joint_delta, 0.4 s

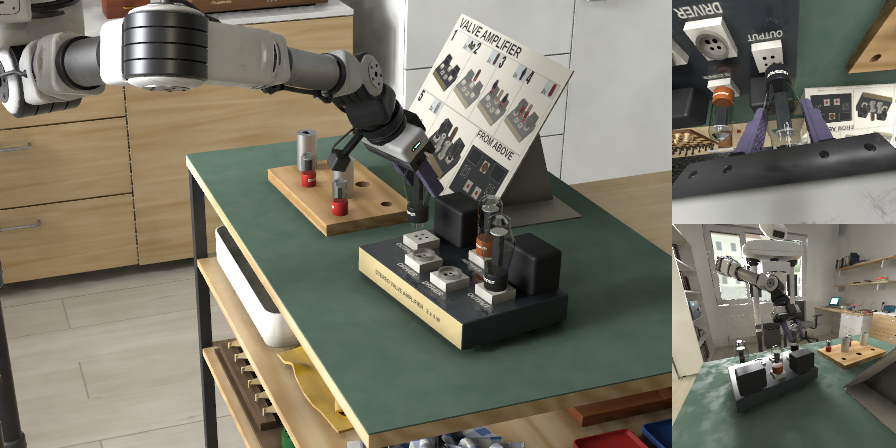R joints 71 109 -103 118 -100 38 -145, 778 -61 149, 54 21 -81, -36 93 0, 45. Torso joints 640. Base. Camera 262 -1538 773, 23 89 -41, 97 -25 0

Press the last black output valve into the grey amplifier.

R501494497485526491439490 B500500500
